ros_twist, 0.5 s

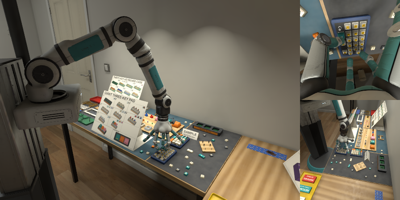R 558 22 61, -7 -16 -99, -42 -89 17, 52, tips 0 -34 147, 113 -36 129, 20 27 147, -20 27 147, -108 -35 134. Base. Camera 255 -787 644, 26 90 -34, 96 -29 -2

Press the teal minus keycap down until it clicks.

twist: {linear: {x: -0.001, y: 0.002, z: -0.032}, angular: {x: -0.03, y: 0.02, z: -0.03}}
gripper: {position: 0.052}
thumb: {thumb_x: 0.000, thumb_y: 0.000, thumb_z: 0.000}
index: {index_x: 0.000, index_y: 0.000, index_z: 0.000}
middle: {middle_x: 0.000, middle_y: 0.000, middle_z: 0.000}
ring: {ring_x: 0.000, ring_y: 0.000, ring_z: 0.000}
little: {little_x: 0.000, little_y: 0.000, little_z: 0.000}
cmd_vel: {linear: {x: 0.000, y: 0.000}, angular: {z: 0.000}}
